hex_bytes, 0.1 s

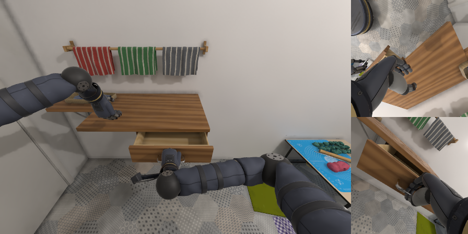R -34 492 381, 0 91 42, 0 -42 91, 4, tips 16 41 124, 20 60 125, 4 61 126, -12 61 121, -28 56 109. L -288 282 525, 8 35 93, 3 -94 34, 34, tips 15 -22 124, 21 -71 126, 4 -71 125, -12 -72 122, -27 -74 109. Base. Head 0 33. Camera 1217, 0 54 84, 100 0 0

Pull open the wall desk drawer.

8007A47CF800800800FFF800800800800800800800800800800800800800800800800800800800800800A53800800800800800800800800800800800800800800800800800800800800
